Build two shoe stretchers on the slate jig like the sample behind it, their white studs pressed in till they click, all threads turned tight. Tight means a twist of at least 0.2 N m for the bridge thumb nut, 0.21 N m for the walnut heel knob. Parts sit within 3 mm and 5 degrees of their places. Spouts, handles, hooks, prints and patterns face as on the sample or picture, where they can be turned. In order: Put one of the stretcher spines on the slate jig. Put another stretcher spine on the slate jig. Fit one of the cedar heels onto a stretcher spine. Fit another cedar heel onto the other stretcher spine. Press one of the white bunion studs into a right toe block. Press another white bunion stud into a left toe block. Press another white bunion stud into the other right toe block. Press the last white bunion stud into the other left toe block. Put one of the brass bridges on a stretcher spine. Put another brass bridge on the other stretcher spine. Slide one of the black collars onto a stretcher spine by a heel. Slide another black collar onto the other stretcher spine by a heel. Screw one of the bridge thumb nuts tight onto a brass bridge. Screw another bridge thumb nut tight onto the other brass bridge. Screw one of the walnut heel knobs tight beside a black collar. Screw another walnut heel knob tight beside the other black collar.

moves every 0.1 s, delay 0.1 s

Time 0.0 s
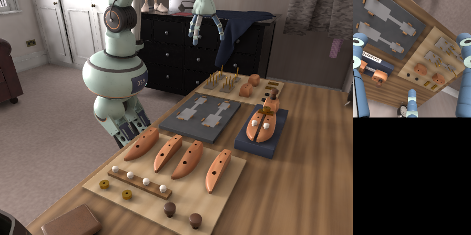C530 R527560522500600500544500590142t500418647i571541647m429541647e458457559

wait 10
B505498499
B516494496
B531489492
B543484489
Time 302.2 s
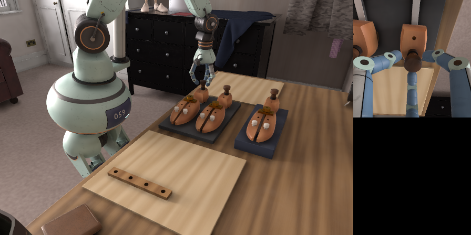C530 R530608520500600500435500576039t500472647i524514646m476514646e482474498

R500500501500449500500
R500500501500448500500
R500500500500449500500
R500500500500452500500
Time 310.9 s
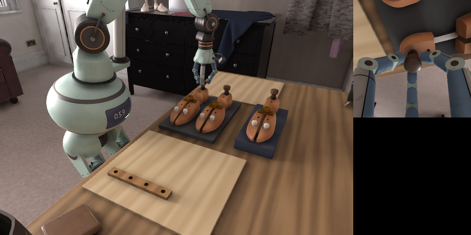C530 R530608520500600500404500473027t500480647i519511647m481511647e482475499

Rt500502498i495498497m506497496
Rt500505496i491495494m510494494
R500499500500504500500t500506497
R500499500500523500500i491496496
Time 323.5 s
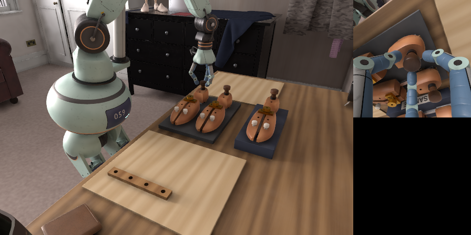C530 R530608520500600500599500514039t500473646i524514646m476514647e482475499

R500500500500446500500
R500500500499446500500
R500500500499447500500
R500500500500446500500
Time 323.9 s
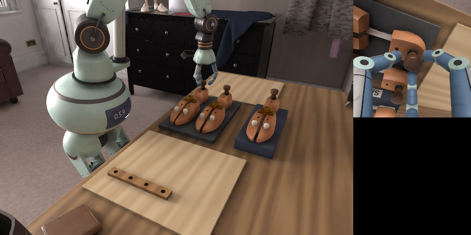C530 R530608520501600499557500582039t500473646i524514646m476514647e482475499

R500500500500446501500
R500500500500446500500
R501500500500446500500
R501500500500446500500
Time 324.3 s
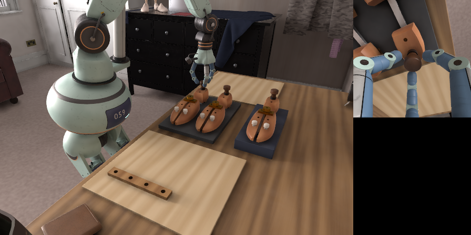C530 R530608520500600500478500598039t500473646i524514646m476514647e482475499

R500500500500446500500
R500500500500446500500
R500500500500446500500
R500500500500447500500
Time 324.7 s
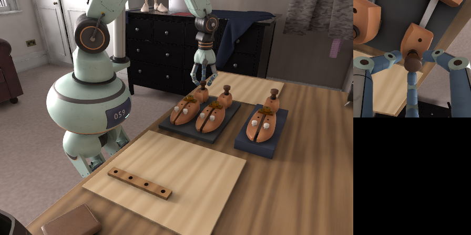C530 R530608520500600500413500550039t500473646i524514646m476514647e482475499

R500500501500446500500
R500500501500449500500
R501500500500469499500
hold
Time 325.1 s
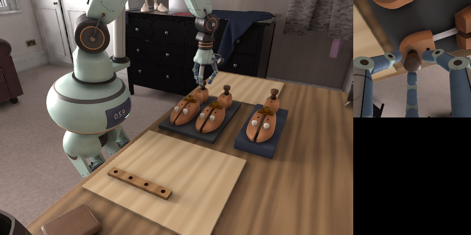C530 R530608520500600500403500477039t500473646i524514646m476514647e482475499

R500500500500499500500
hold
Rt500505500i495497500m505497500
Rt500502499i498499499m503499499
Rt500508497i490494496m511494496
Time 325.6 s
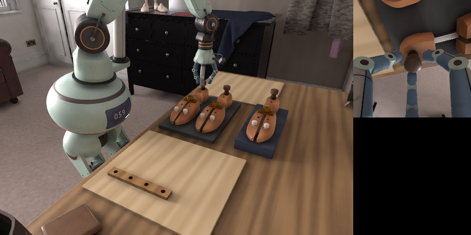C530 R530608520500600500404500473037t500474646i523513646m477513647e482475499

Rt500504500i496498500m504498500
Rt500502502i499499502m498501501
Rt500498502i503502502
Rt500504498i492496496m509495496
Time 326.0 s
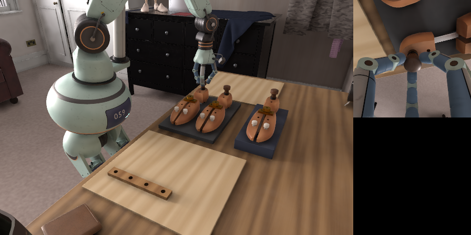C530 R530608520500600500404500474029t500479647i519511647m480512647e482475499

Rt500514493i481489490m521488490
Rt500520490i474485484m527484484
Rt500517491m526486485
R500499500500503500500
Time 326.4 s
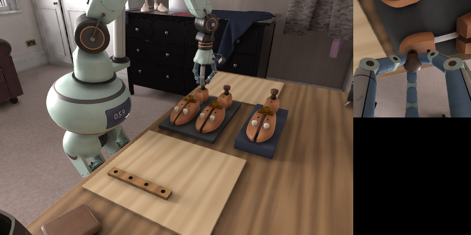C530 R530608520500600500404500474023t500482645i518509646m482509646e482475499

R500499500500523500500i476488486
R500500500500543500500
R500500499500552500500i475488485
R500499499500554500500
